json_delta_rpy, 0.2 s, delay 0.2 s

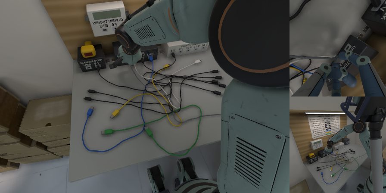R 559 130 920, 50 0 -87, 87 -1 50, 22, tips 0 28 102, 14 3 146, -14 2 145. Base. Head -15 56. Camera 55 191 1371, 54 -14 -83, -26 -97 0

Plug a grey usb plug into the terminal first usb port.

{"arm": {"position": {"x": 7.6, "y": 7.9, "z": -12.3}, "rotation": {"roll": 0.2, "pitch": -0.9, "yaw": 0.0}, "grip": 0.05}}
